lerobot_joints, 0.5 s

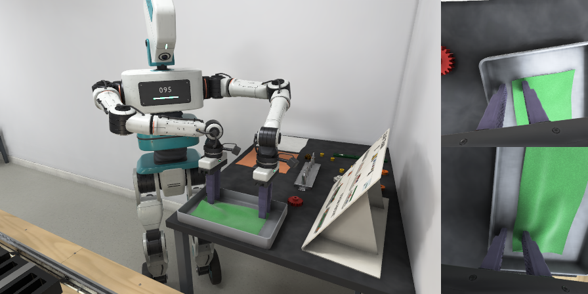R joints 81 -12 -97 69 81 -84 35, 419 121 18, 5 -5 -100, 73 -68 7, 30. L joints 91 40 -110 77 -84 68 -97, 554 264 18, 5 -5 -100, 74 -67 7, 30. Torso joints 394. Base. Camera 1258 -59 538, -91 23 -35, 26 97 -3
{"right_j1.pos": 81.2, "right_j2.pos": -12.1, "right_j3.pos": -97.4, "right_j4.pos": 68.7, "right_j5.pos": 80.7, "right_j6.pos": -84.2, "right_j7.pos": 35.0, "right_grip.pos": 23, "left_j1.pos": 91.4, "left_j2.pos": 40.2, "left_j3.pos": -110.0, "left_j4.pos": 77.1, "left_j5.pos": -83.9, "left_j6.pos": 67.8, "left_j7.pos": -97.0, "left_grip.pos": 24, "t1.pos": 394.3, "forward.pos": 0.0, "left.pos": 0.0, "turn_left.pos": 0.0}

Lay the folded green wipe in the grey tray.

{"right_j1.pos": 81.3, "right_j2.pos": -11.6, "right_j3.pos": -97.4, "right_j4.pos": 69.1, "right_j5.pos": 80.6, "right_j6.pos": -84.1, "right_j7.pos": 34.6, "right_grip.pos": 10, "left_j1.pos": 91.4, "left_j2.pos": 39.8, "left_j3.pos": -110.0, "left_j4.pos": 76.7, "left_j5.pos": -83.9, "left_j6.pos": 67.8, "left_j7.pos": -96.9, "left_grip.pos": 10, "t1.pos": 394.0, "forward.pos": 0.0, "left.pos": 0.0, "turn_left.pos": 0.0}
